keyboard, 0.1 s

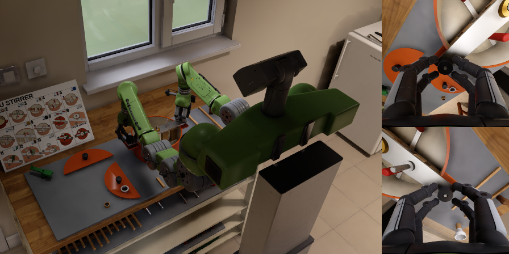R 44 1220 1477, 0 100 0, 26 0 97, 27, tips 18 -21 147, 18 21 147, -18 21 147, -18 -22 147. L -187 1221 1317, 1 100 0, 98 0 -22, 26, tips 18 21 147, 18 -21 147, -18 -21 146, -18 21 147. Base. Camera 1367, 4 65 76, 100 -7 0

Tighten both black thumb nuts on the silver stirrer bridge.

R> x13 thumb 0 6 0 index 0 -5 0 middle 0 -5 0 ring 0 6 0 L> x12 thumb 0 -5 0 index 0 5 0 middle 0 6 0 ring 0 -5 0
